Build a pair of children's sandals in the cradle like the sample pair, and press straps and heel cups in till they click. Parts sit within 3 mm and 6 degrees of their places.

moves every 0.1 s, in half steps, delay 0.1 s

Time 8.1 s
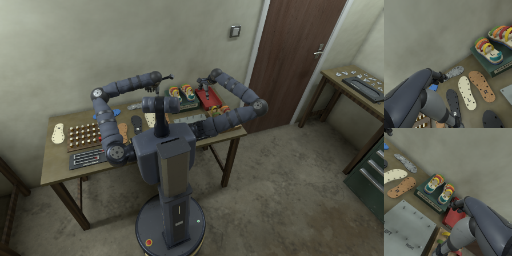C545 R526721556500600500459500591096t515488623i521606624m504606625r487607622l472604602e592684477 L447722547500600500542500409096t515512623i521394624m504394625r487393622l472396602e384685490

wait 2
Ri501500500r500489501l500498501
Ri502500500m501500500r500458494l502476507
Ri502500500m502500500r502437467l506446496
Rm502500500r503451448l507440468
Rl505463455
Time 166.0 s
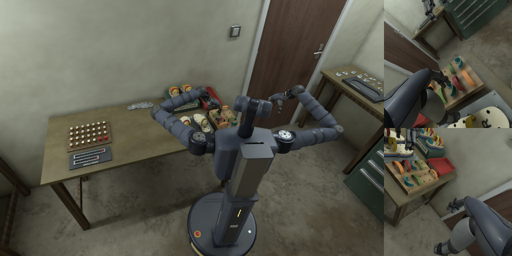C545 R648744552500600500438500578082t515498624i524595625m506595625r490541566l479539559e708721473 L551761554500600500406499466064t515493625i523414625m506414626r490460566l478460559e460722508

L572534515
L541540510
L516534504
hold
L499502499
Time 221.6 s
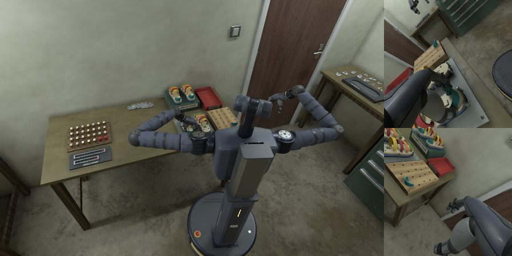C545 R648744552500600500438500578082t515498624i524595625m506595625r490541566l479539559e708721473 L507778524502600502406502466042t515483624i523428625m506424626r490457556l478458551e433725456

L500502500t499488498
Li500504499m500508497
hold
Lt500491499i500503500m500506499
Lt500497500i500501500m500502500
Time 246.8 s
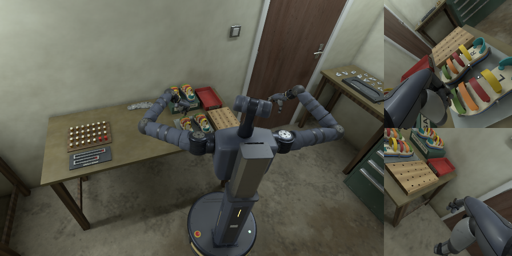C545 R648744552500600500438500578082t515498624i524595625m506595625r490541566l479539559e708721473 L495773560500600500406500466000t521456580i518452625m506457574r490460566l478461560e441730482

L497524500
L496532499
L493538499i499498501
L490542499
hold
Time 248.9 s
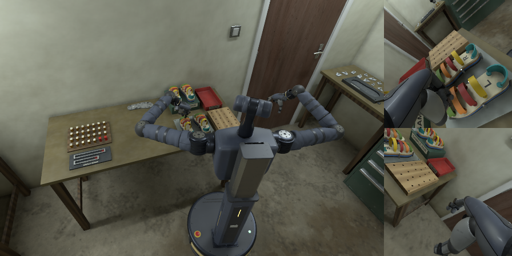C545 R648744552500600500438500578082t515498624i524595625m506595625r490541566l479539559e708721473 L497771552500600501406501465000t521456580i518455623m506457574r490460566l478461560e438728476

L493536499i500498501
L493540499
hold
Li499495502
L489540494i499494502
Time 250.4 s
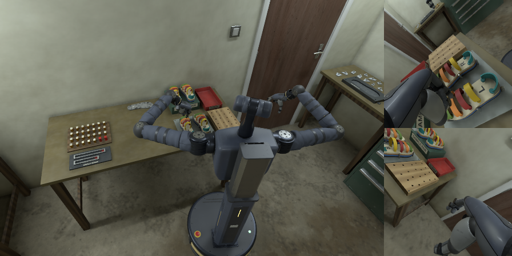C545 R648744552500600500438500578082t515498624i524595625m506595625r490541566l479539559e708721473 L498765545500600500406500465000t521456580i517451625m506457574r490460566l478461560e436726471

L501524490
L499524496
L499524499
L496530499
L493536499i499496501
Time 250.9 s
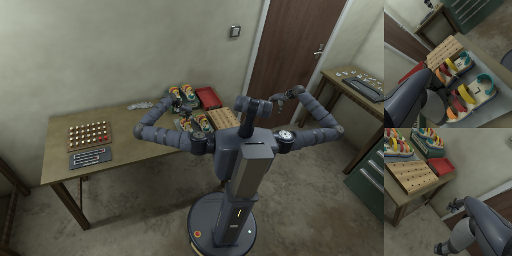C545 R648744552500600500438500578082t515498624i524595625m506595625r490541566l479539559e708721473 L499768544501600501406501465000t521456580i518456623m506457574r490460566l478461560e436727470

L490538499
Li499496501
L490538499i499494502
R494500506 L489538497i499493502
hold
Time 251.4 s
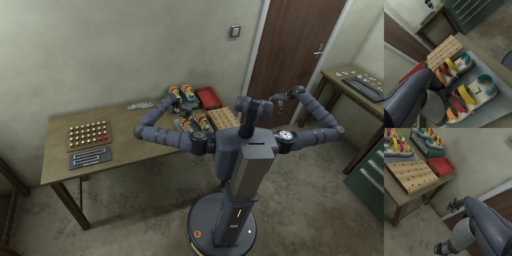C545 R648744552500600500438500578082t515498624i524595625m506595625r490541566l479539559e708721473 L499769544501600502406502465000t521457580i518456623m506457574r490460566l478461560e436727470

L489534497i498493502
L490518496i498492502
L492496497
L497482492i499495502
L506470486i499496501
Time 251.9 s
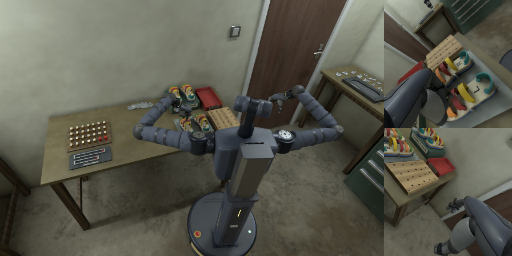C545 R647744553500600500438500578082t515498624i524595625m506595625r490541566l479539559e708721473 L498767543500600500406500465000t521456580i517451625m506457574r490460566l478461560e436727469

L513468473i500499500
R503500497 L517478466i500503499
L513500473i501504499
L507518484
L503524492i500501500e497496492
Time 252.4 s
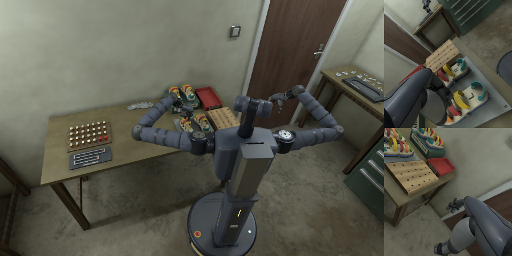C545 R648744552500600500438500578082t515498624i524595625m506595625r490541566l479539559e708721473 L501764537500600500406500465000t521456580i517452625m506457574r490460566l478461560e435726466

L500524497
L497522500
L496530499
L493534499
L492538497
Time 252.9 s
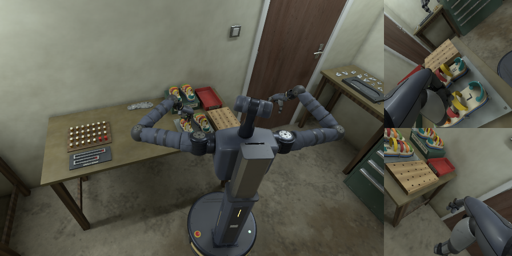C545 R648744552500600500438500578082t515498624i524595625m506595625r490541566l479539559e708721473 L502766537501600501406501465000t521456580i518456623m506457574r490460566l478461560e435725465

hold
Li499493502
hold
R493500504 L489538497i499492503
L490534496i498490503
R496500504 L492518497i498490503
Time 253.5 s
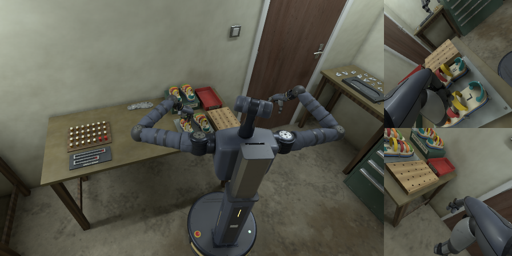C545 R648744552500600500438500578082t515498624i524595625m506595625r490541566l479539559e708721473 L502766536501600502406501465000t521457580i518456623m506457574r490460566l478461560e435725465

L493500496
L499490490
L507484479i499493502
L520490457i500499500
L527504442i500502499
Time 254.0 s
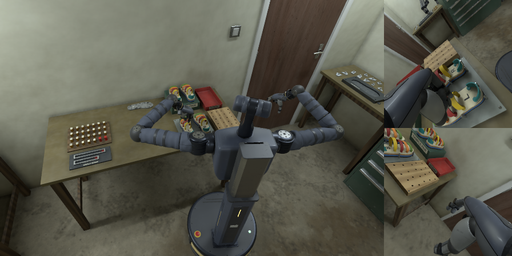C545 R648744552500600500438500578082t515498624i524595625m506595625r490541566l479539559e708721473 L503764531500600500406500465000t521456580i517449626m506457574r490460566l478461560e434724462

R500500500 L527516439i500503499
L524524448
L517530463
L508532480
L501530496
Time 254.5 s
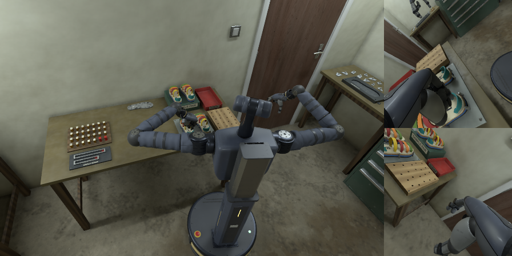C545 R648744552500600500438500578082t515498624i524595625m506595625r490541566l479539559e708721473 L508770520500600500406500465000t521456580i517453624m506457574r490460566l478461560e433724454

L497526503
L494524506
L492528509i500498501
L490532510i500498501
L486536511
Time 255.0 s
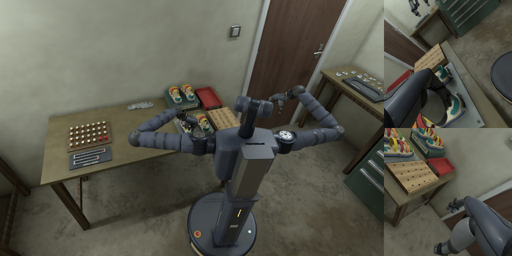C545 R648744552500600501438499578082t515498624i524595625m506595625r490541566l479539559e708721473 L509773520501600501406501465000t521456580i518458622m506457574r490460566l478461560e433724455

L483536509i499495502
Li498491503
Li498489504
Li497489504
L486532506i497488504
L492514500i497487504
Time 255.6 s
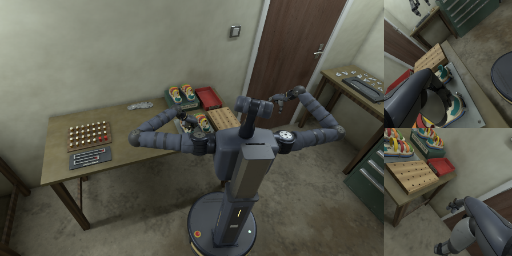C545 R648744551500600501438499578082t515498624i524595625m506595625r490541566l479539559e708721473 L509773521501600500406501465000t521457580i518458622m506457574r490460566l478461560e433725455

L494494494i497486504
L492474500500494500500
L486454511500486500500
L473442524501476501500i500501500
L462444536501468501500i500503499
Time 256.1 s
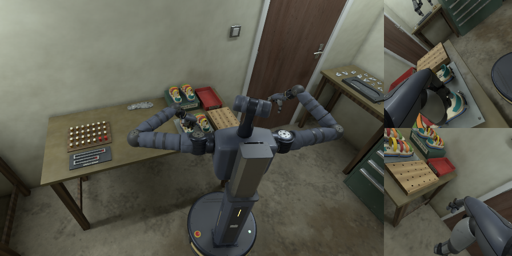C545 R648744552500600500438500578082t515498624i524595625m506595625r490541566l479539559e708721473 L506766522500600500409500459000t521456580i517449625m506457574r490460566l478461560e433723453

L452450543500464500500
L449454543500462500500
L449454543500462500500
L452456543500462500500
L455458543500464500500
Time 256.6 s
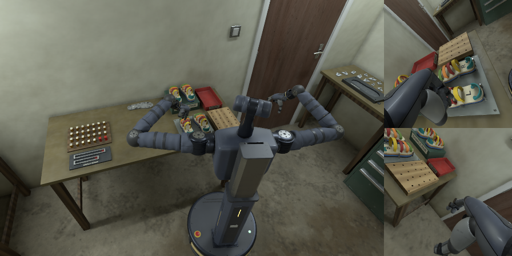C545 R648744552500600500438500578082t515498624i524595625m506595625r490541566l479539559e708721473 L493753533500600500428500431000t521456580i517452624m506457574r490460566l478461560e433721453

L455462540500466500500
L463468531501472501500
L475476523501480501500
L487488513500490500500
L496496504500496500500
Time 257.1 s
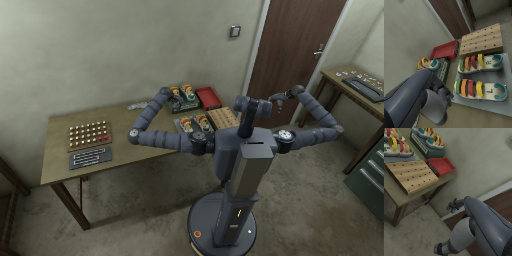C545 R648744552500600500438500578082t515498624i524595625m506595625r490541566l479539559e708721473 L484745541500600500447500415000t521456580i517452624m506457574r490460566l478461560e433721456

hold
hold
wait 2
Lt500500502i500497501m500500501
Lt499502517i499483504m499499511r500501505l500501501
Lt497519538i500463504m498490532r499499525l501503514
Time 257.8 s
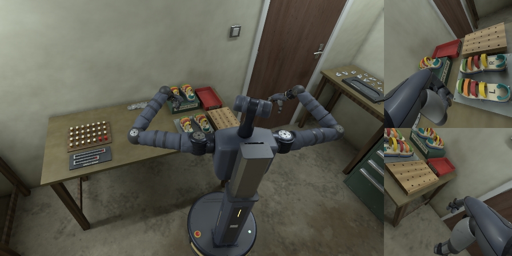C545 R648744552500600500438500578082t515498624i524595625m506595625r490541566l479539559e708721473 L483744542500600500448500415000t521456582i517450625m506457575r490460566l478461560e433721456

Lt495542540i502457501m498461546r498473550l499490538
Lt496551523i505463496m498441536r498445549l495456546
Li504477495m500457516r498438526l494435526
Lt499519498m500475501r500465505l497453505
Lm500490499r500482497l499477494
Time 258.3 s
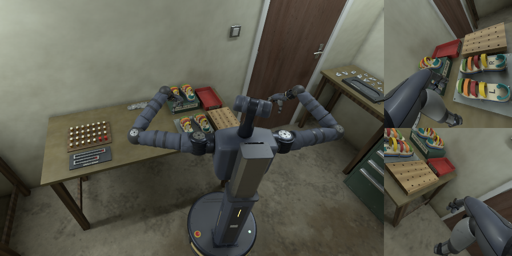C545 R648744552500600500438500578082t515498624i524595625m506595625r490541566l479539559e708721473 L483745542500600500448500415092t516508624i521400626m504402626r488404624l473411609e433721456

Ll499490495
Lm500497500l499494497
hold
hold
hold
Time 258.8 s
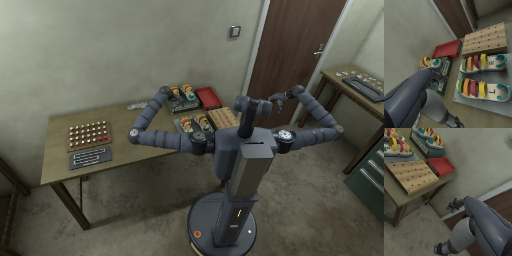C545 R648744552500600500438500578082t515498624i524595625m506595625r490541566l479539559e708721473 L483745542500600500448500415096t515512623i521398625m504394625r488393621l472396602e433721456

hold
hold
hold
hold
hold
